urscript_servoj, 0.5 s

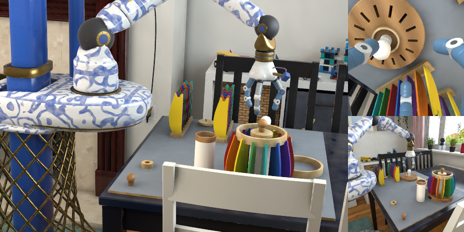R joints -44 53 -52 89 47 61 138, 574 98 147, 1 1 -100, -93 -36 -1, 77, tips 0 -47 147, 41 23 147, -41 23 147. Torso joints 523. Base. Camera 632 -1666 640, -18 94 -29, 98 20 4
servoj([-0.7597, 0.9294, -0.9091, 1.5490, 0.8207, 1.0656, 2.4080])
rq_move(116)
set_thumb([0.000, -0.047, 0.147])
set_index([0.041, 0.023, 0.147])
set_middle([-0.041, 0.023, 0.147])
set_torso([0.523])
set_base([0.000, 0.000, 0.0000])

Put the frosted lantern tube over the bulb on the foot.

servoj([-0.6307, 0.7531, -0.9708, 1.7917, 0.7421, 1.0116, 2.0224])
set_middle([-0.040, 0.023, 0.147])
